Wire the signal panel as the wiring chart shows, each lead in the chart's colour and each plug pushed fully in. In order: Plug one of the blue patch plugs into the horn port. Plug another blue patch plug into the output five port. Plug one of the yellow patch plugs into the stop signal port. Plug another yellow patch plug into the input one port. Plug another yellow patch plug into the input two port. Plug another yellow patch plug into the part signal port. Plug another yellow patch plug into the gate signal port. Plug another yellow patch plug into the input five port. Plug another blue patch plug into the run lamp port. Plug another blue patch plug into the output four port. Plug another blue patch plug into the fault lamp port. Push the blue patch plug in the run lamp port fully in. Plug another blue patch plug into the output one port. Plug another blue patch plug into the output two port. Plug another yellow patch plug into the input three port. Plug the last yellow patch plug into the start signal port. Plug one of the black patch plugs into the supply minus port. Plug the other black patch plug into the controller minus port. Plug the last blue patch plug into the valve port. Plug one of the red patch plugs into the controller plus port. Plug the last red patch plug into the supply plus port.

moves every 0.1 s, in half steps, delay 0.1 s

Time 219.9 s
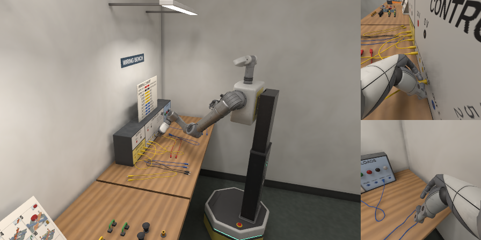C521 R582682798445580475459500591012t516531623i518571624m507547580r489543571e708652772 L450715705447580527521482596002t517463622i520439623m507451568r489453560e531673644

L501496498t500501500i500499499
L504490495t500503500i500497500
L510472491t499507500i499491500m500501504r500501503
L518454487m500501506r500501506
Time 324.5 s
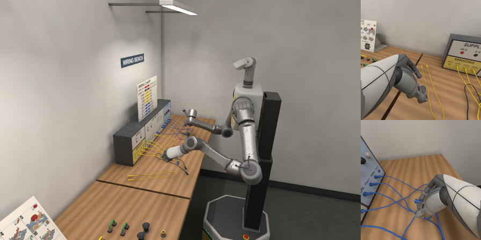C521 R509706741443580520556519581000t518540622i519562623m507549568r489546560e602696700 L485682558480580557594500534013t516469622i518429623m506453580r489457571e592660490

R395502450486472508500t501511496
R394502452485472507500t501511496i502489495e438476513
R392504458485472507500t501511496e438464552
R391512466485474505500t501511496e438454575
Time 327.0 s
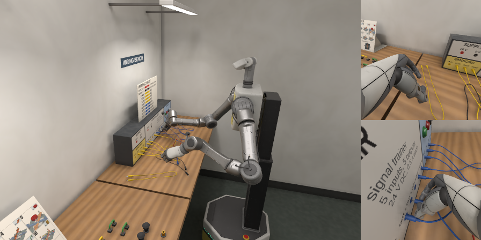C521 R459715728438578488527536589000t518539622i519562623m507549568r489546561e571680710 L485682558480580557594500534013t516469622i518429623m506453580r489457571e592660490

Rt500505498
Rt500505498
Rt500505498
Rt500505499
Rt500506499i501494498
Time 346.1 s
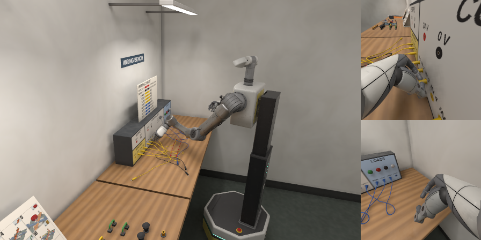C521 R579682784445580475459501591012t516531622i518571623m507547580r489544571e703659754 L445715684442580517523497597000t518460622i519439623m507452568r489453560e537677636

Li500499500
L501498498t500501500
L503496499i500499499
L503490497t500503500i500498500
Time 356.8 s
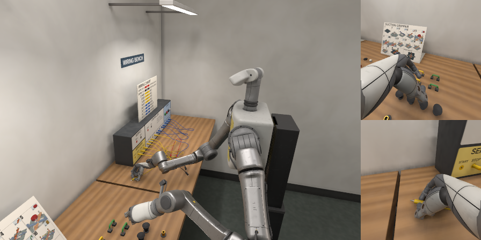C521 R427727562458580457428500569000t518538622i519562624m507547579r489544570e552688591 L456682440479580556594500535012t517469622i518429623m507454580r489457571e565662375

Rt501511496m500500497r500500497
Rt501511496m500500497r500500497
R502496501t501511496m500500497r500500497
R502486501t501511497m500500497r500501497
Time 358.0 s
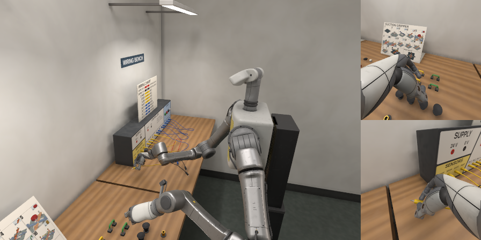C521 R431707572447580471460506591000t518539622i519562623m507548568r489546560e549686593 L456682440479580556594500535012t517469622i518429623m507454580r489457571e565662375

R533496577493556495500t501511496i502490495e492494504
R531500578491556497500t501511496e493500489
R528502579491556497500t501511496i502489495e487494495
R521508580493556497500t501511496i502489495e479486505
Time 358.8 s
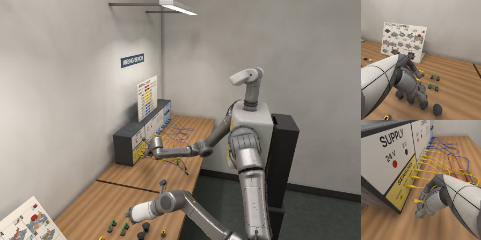C521 R436711605440580504530518594000t518540622i520561624m507549568r489546560e542681594 L456682441479580556594500535012t517469622i518429623m507454580r489457571e565662375

R475516514t501511496
R485508505t501511496
R495502502t501511496
R499500502t501509497i501491496
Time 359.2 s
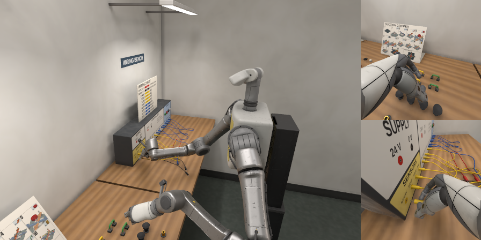C521 R431714607441580504530518594000t518540622i520561624m507549568r489546560e539680593 L456682440479580556594500535012t517469622i518429623m507454580r489457571e565662375

Rt500506498i500494497
Rt500504498i500496498
Rm500500501
Rt500505498i501495498r500500501
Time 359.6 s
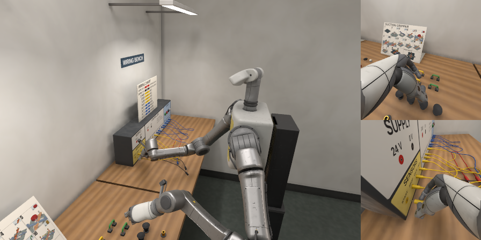C521 R431715608441580504530518594000t518539622i519562624m507549568r489546560e539680593 L456682440479580556594500535012t517469622i518429623m507454580r489457571e565662375

Rt500505499
hold
R497498501502502501500
R493498502
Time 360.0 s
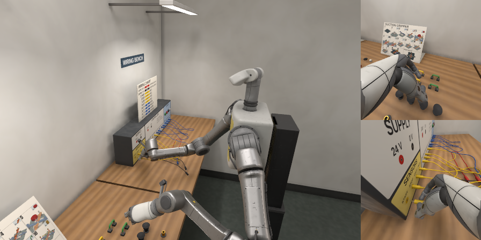C521 R430715608440580505531517594000t518539622i519562624m507549568r489546561e539679593 L456682440479580556594500535012t517469622i518429623m507454580r489457571e565662375

R493498502501502503500
R495498502
R494498504
R494498504
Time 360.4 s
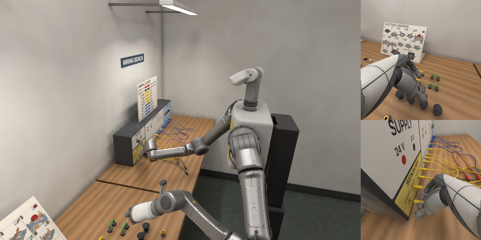C521 R428714608440579506531517593000t518539622i519562624m507549568r489546561e537678592 L456682440479580556594500535012t517469622i518429623m507454580r489457571e565662375

R497498503
hold
hold
R500498500t500506498i501494497
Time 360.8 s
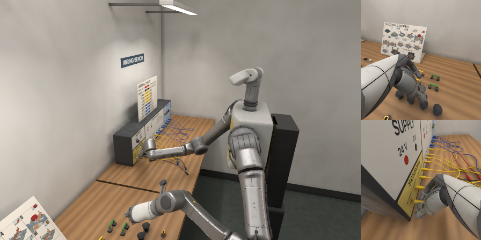C521 R428714608440580506531517593000t518539622i519562624m507549568r489546561e536678592 L456682440479580556594500535012t517469622i518429623m507454580r489457571e565662375

Rt501510496i502490495
R499498502t501512495i502488494
R497498503t501512495
R497498503t501513495i502487493r500500499
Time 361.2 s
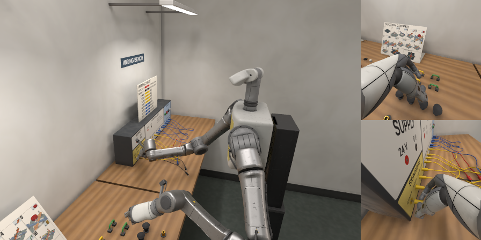C521 R427714608440580506531517593000t518539622i519561623m507549568r489546561e536678592 L456682440479580556594500535012t517469622i518429623m507454580r489457571e565662375

Rt501516494i503485492m500500499
Rt502518492i504483490
Rt502521491i504481489
Rt502523489i504479487
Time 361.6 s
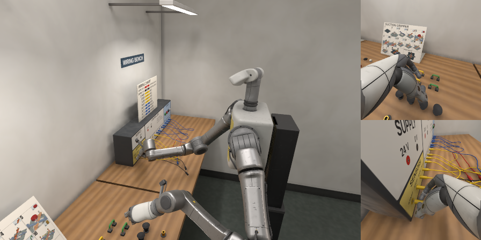C521 R427714608440580506531517593000t518540622i519561623m507549568r489546560e536677592 L456682440479580556594500535012t517469622i518429623m507454580r489457571e565662375

Rt502526487i505477485
R501500503t502523489i504479487
R499500502t502521490i504481489
R497498501t502524489i504479488
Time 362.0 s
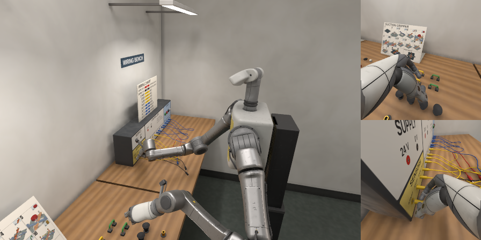C521 R427714608440580506531517593000t518540622i520560623m507549568r489546560e535677592 L456682440479580556594500535012t517469622i518429623m507454580r489457571e565662375

R497498503t503526487i505477485
R497498503t503526487
R494498504t503526487
R492498505t503526487
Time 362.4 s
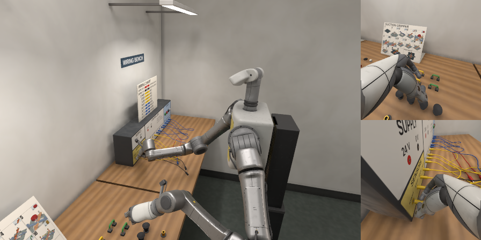C521 R426714608440580506531517593000t518539622i519560623m507549568r489546560e535677592 L456682440479580556594500535012t517469622i518429623m507454580r489457571e565662375

R490498505t503526487i505478486
R490498505t503526487
R492498505t503526487
R492498504t503526487
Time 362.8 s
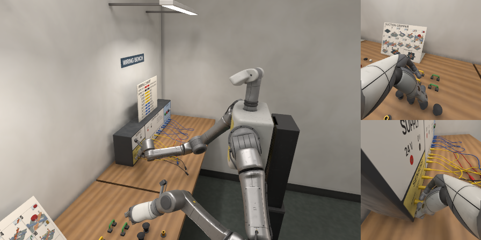C521 R425715609440580506531517593000t518539622i519560623m507549568r489546560e534676591 L456682440479580556594500535012t517469622i518429623m507454580r489457571e565662375

Rt503526487
Rt503526487
Rt503526487
Rt503526487
Rt503526487
Rt503526487
Rt502520491i504483490
R497498503t500507497i501494497
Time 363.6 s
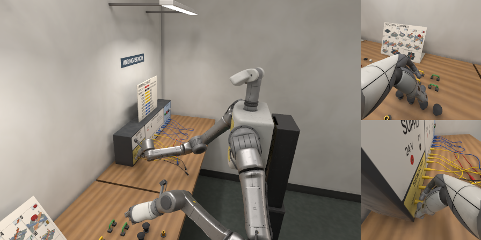C521 R425715609440580506531517593000t518539622i519560623m507549568r489546560e533676591 L456682440479580556594500535012t517469622i518429623m507454580r489457571e565662375

R501496503t500499500i500500501
Ri500501500
R502498501t500499500
R504496500i500501499
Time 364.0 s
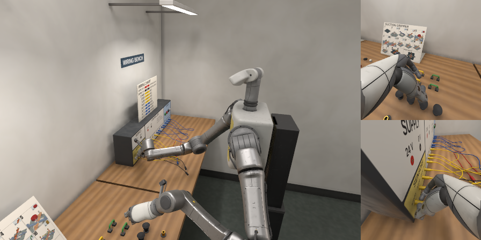C521 R424714609440580506531517593002t518537622i519562623m507549568r489546560e534676592 L456682440479580556594500535012t517469622i518429623m507454580r489457571e565662375

R506490500t500497500i500502500
R514470503t499493500i499508500m500499504r500499503
R525452503500498500500i499508500m500498507r500499506e512502519
R541450498500486500500t499497500m500498508r500499506e534514534
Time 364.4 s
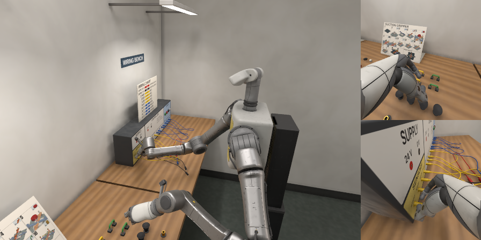C521 R427708609439579505531517594010t517532622i518569623m507547571r489545563e536677594 L456682440479580556594500535012t517469622i518429623m507454580r489457571e565662375

R556458493500472500500m500500507r500499506e559526543
R566466490498458499500m500500505r500499505e575528556
R567474487498446499500t500500501i500500501r500499504e586520566
R568480485500440500500m499500502e589512572
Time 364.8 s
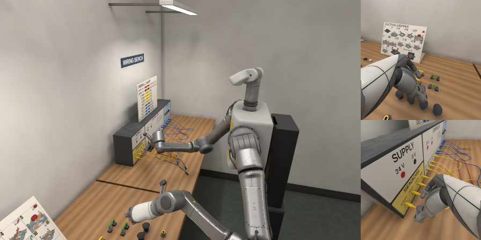C521 R440701606441580487502517598011t517531622i518571623m507547579r489544570e552682606 L456682440479580556594500535012t517469622i518429623m507454580r489457571e565662375

R566480484500442500500e584502572
R556484487498452499500
R542488490498462499500
R523494496498478499500
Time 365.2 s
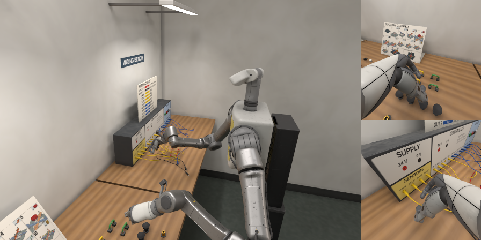C521 R452697602449580468467517593012t516531623i518571624m506547580r489544571e567682618 L456682441479580556594500535012t517469622i518429623m507454580r489457571e565662375

hold
R502500501500498500500
hold
B500500499
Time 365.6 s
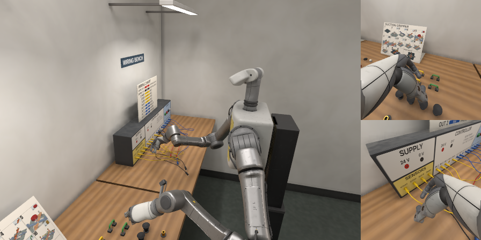C521 R453697602450580466464517592012t516531623i518571624m506547580r489544571e568682619 L456682441479580556594500535012t517469622i518429623m507454580r489457571e565662375

B500500490
B500500474
B500500457
B501500445
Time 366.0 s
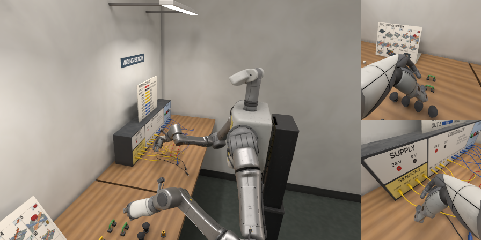C521 R460697612448580470471517594012t516531623i518571624m506547580r489544571e577682621 L451682451483580558596500528012t517469622i518429623m507454580r489457571e555662378

B501500440
B501500441
B500500449
B500500462
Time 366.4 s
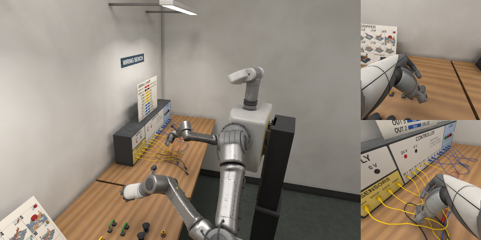C521 R480697635443580479488517598012t516531623i518571624m506547580r489544571e597682623 L444682478494580559599500511012t517469622i518429623m507454580r489457571e533662388

B500500479
hold
hold
hold
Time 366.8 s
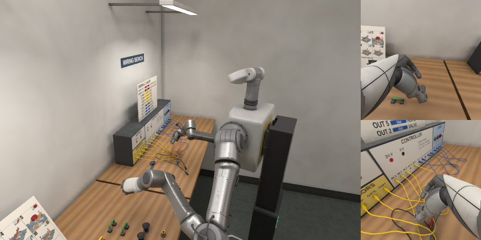C521 R485697639443580481491517598012t516531623i518571624m506547580r489544571e601682623 L443682483496580560600500507012t517469622i518429623m507454580r489457571e529662390

hold
R504498500500498500500
R511500489502488501500
R515502478502476501500
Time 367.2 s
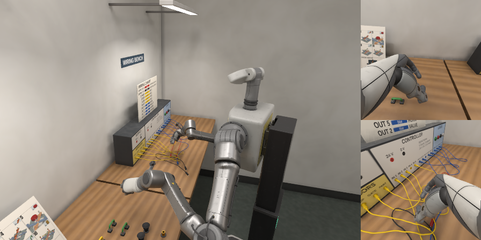C521 R486697638443580479487516598012t516531623i518571624m506547580r489544571e602682624 L443682483496580560600500507012t517469622i518429623m507454580r489457571e529662390

R521502467502464501500
R528502459504454501500
R532502454503446503500e558470539
R532504450503442503500e556460544
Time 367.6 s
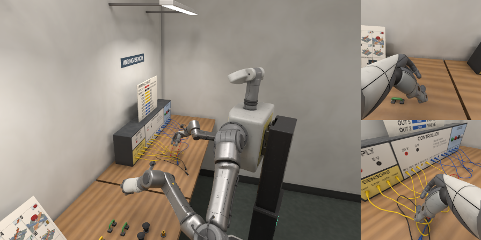C521 R491698628452580464456513589012t516531623i518571624m506547580r489544571e613678629 L443682483496580560600500507012t517469622i518429623m507454580r489457571e529662390

R532504448503442503500e547454545
R532504448500442504500
R532504448500442504500
R531504445500440504500
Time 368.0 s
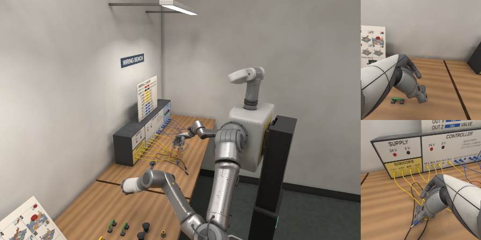C521 R498700616469580449422510562012t516531623i518571624m506547580r489544571e622668639 L443682483496580560600500507012t517469622i518429623m507454580r489457571e529662390

R531504445500440504500
R530502447500442504500
R531504445500442504500
R529506445498442506500
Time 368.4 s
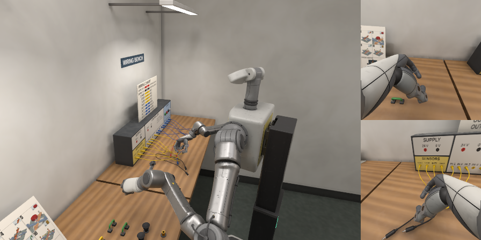C521 R505701603491581441403506523012t516531623i518571624m506547580r489544571e621655649 L443682483496580560600500507012t517469622i518429623m507454580r489457571e529662390

R528512447498442506500
R527520450499440504500
R522532457499440504500
R515542465499444504500
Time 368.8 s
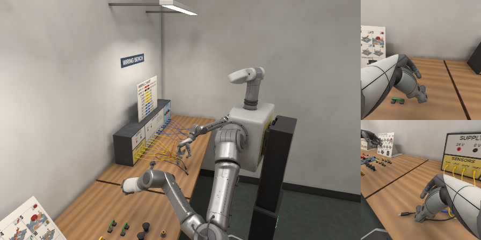C521 R512706593514580442402502479012t516531623i518571624m506547580r489544571e611645654 L443682483496580560600500507012t517469622i518429623m507454580r489457571e529662390

R509546476497454503500
R504546489497464501500
R504538495500480500500
R503526499500494500500
